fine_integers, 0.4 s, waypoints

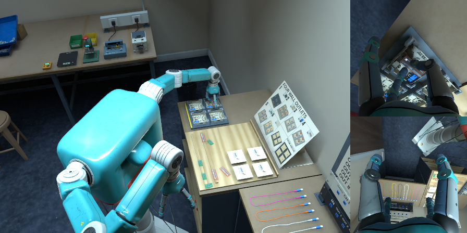R 381 -172 1314, 0 0 -100, 0 100 0, 126, tips 0 -73 123, 72 0 123, 0 72 123, -72 0 123. L 118 809 873, -1 1 -100, 80 60 0, 11, tips 0 13 122, 76 0 122, 0 -12 122, -76 0 122. Base. Camera 682 -598 2170, -38 62 -69, 88 47 -7
38143,-17224,131428,1,-31386,18,12610,0,-7256,12321,7238,0,12328,0,7238,12328,-7239,0,12327,11776,80896,87265,-14013,-28004,-61,1122,0,1309,12219,7565,0,12186,0,-1153,12228,-7622,0,12172,0,0,0

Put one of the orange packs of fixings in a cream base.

38221,-17239,131402,3,-31405,-4,12610,0,-7253,12323,7235,0,12329,0,7235,12329,-7235,0,12329,11776,80896,86065,-14051,-28033,-168,0,0,388,11709,7538,0,12143,0,310,11403,-7589,0,12187,88,5,-2
